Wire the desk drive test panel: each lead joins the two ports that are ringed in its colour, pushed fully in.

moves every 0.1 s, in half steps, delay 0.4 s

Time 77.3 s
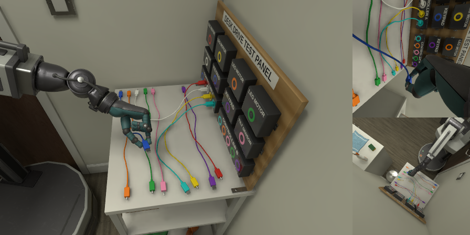C546 R484624341533563430587508549000t515537621i516564622m507532570r492529564l483531556e421579357

R521504600503466500500
R521506600503466500500
R523508599504468501500
R524508600504468501500
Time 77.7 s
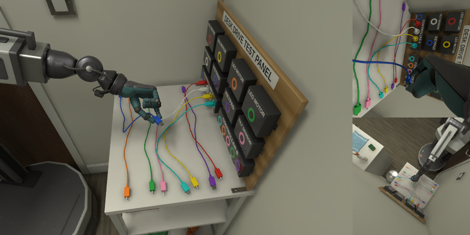C546 R491620364550565442570508570000t515537621i516564622m507532570r492529564l483531556e424575365

R523510602501468501500
R521512600501468501500
R523514599503468500500
R527514598503468500500
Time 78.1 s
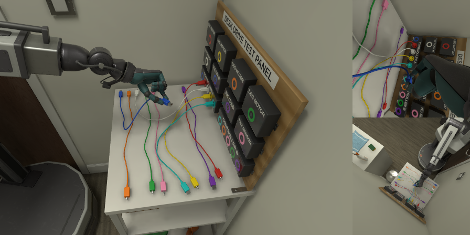C546 R496620386562566457552507585000t515537621i516564622m507532570r492529564l483531556e429576375

R530518598503468500500
R533522595503468500500
R538528592503466500500
R545534585503466500500
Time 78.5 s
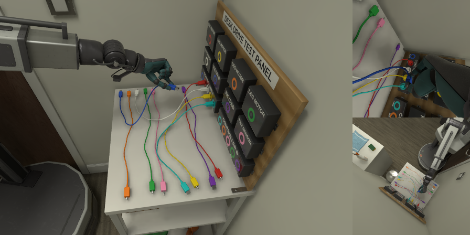C546 R501622409570566472532507595000t515537621i516564622m507532570r492529564l483531556e436578385

R554540576506466500500
R558544566506466500500
R557544551507468499500
R552540535507472499500
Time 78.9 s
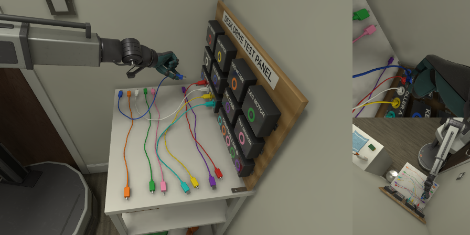C546 R507626427574565487512506599000t515537621i516564622m507532570r492529564l483531556e447582396

R542534523506476500500
R533526516506482500500
R518516507
hold
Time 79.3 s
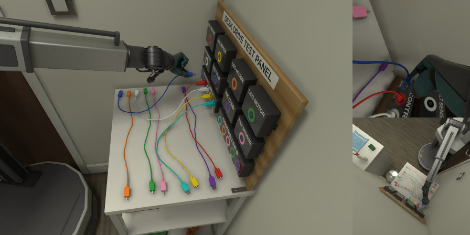C546 R520635444576565509486502599000t515537621i516564622m507532570r492529564l483531556e464590402

hold
hold
Rt502510496i502487497l500500501
hold
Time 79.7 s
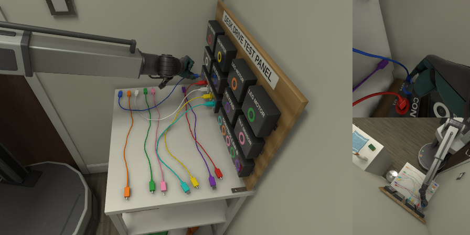C546 R526639447574564519476499597000t515537621i516564622m507532570r492529564l483531556e475596402

R508500497503500503500
R517500497506500506500
R518500499
R513500499
hold
R504498499
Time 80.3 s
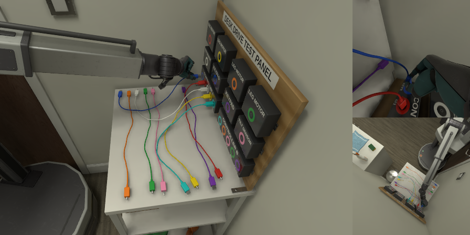C546 R526639447574564519476498597000t516536621i516563622m507532570r492529564l483531556e476597402

hold
hold
R506500500497502503500t501515494i502484495r500500499
R510500501494504503500t503526487i505471489m500500502l501500502
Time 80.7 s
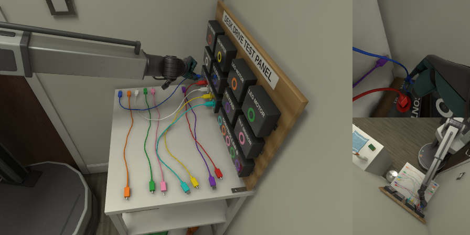C546 R528640447573565521476496597000t516536621i516563622m507532570r492529564l482531556e479597401

R511500500t505534481i507464483m500500501
R513500499497502500500i507464483l501500501
R511502497m500500499
R514502497i507463483
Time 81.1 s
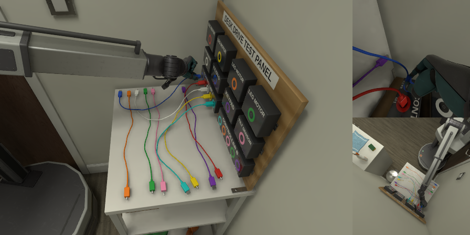C546 R529639447572566520477496597000t516536621i516563622m507532570r492529564l482531556e479596402

R516504496t503533481
R517502497
R520504497
R521504496t502531482i507461481
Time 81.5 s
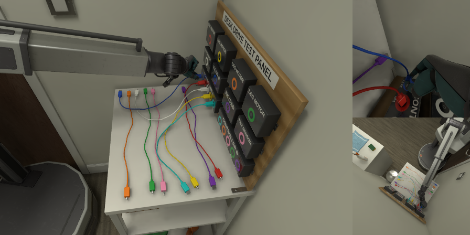C546 R530639447572567517478499598000t517537621i516562622m507532571r492529564l483530557e480595403

hold
hold
hold
R504502499t500523488i505470488
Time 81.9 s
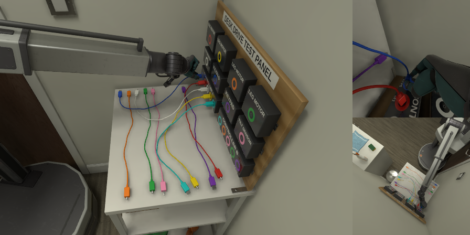C546 R531639448572567518478499597000t518539620i516563622m507532570r492529564l483530557e482596403

R500500500t500508497i501489498r500500499
R500500500t501500500i500501500r500500501l500500501
R499500499t501500500r499500500l499500500
R497498497t500500499i500501500r500500499l501500500
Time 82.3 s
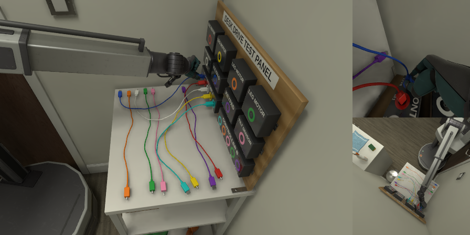C546 R532639447572567518478499597000t518539620i516564622m507532570r492529564l483530557e483596403

R492494497t500500499r500500499l501500500
R482486496t500499499i500501500l501500500
R472478492501502501500t500501500i501500500
R467474484504508507500t500499500i500502500
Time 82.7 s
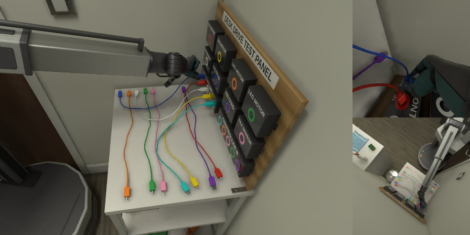C546 R532639447572567517478499598000t518537621i516566623m507532570r492529565l482530557e482595403

R466472480509514514500t499496501m500500503r500500503l500500503
R465472479513520521500t498493501i499503500m500501507r499501506l500501508
R462474476514522525500t498493501i499501500m500500509l500501506
R458478477516522527500t498495501m499503510l500501509
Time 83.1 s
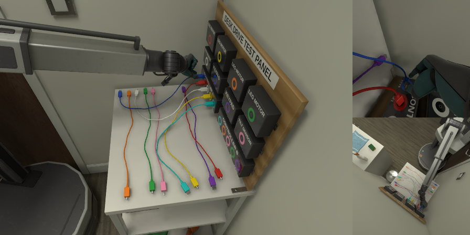C546 R529637447572567517478499598000t518535620i516566623m507532570r492529564l483530557e478593402

R456482479516522527500i500499500r500500505l500501506
R455488480516522527500i500499500m500501505r500500505
R453492482516522527500m500501503r500501504
R452496483514522525500m500501503r500501503l501501502
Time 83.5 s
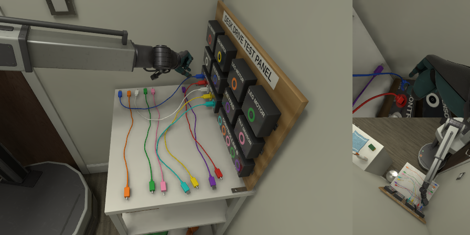C546 R520631443564575513492489599005t517530621i516569623m507532576r492530570l482531562e470587399

R450500484514522525500l501501502
R449506486516522527500m500501502l500501502
R449510486516522527500
R449510486517522525500m500501501
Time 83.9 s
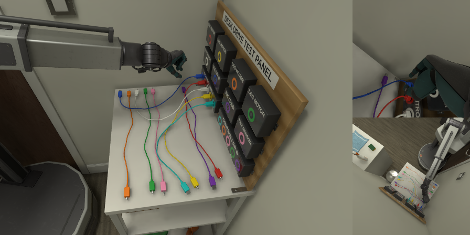C546 R511629439553584513509479597009t516527622i515568623m506534584r492530575l482531568e462584395

R449512486517522525500l500500501
R448514487516522527500
R448514487516522527500
R448514487516522527500
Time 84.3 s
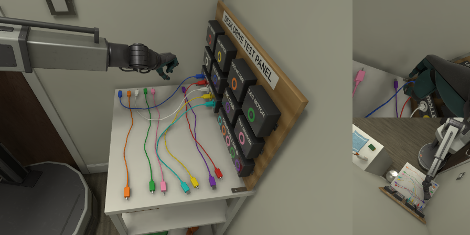C546 R500630436538591515530472591009t516527622i515568623m506536586r492531578l482532569e452584392

R448516487516522527500
R448518487514522525500
R448518487516522524500
R449518489517522525500
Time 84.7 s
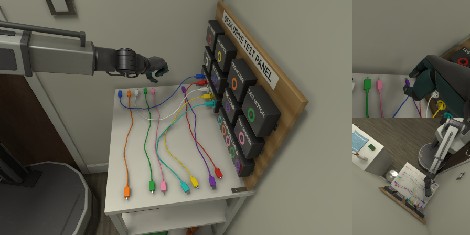C546 R486633434521595522552470580010t516527622i515568623m506536587r492531578l481532570e442586389

R449520489516522527500
R449520489516522527500
R448520487517522525500
R450522487517522525500
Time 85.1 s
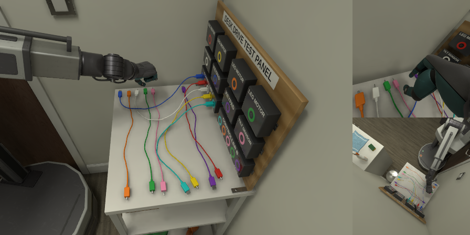C546 R476636432510595529568472568010t516527622i515568623m506536587r492531578l481532570e432588386

R452524489516520527500
R453526490516520527500
R455528489516522524500
R458530489516524524500
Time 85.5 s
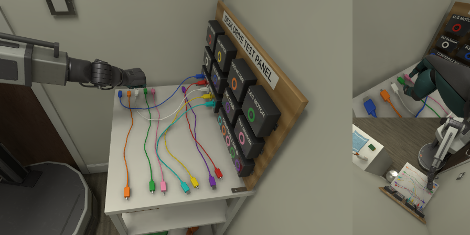C546 R463641430497591542584480550010t516527622i515568623m506536587r492531578l481532570e422592383

R458530489516522524500
R465528490514520523500
R472524492513516518500
R483514494507510510500
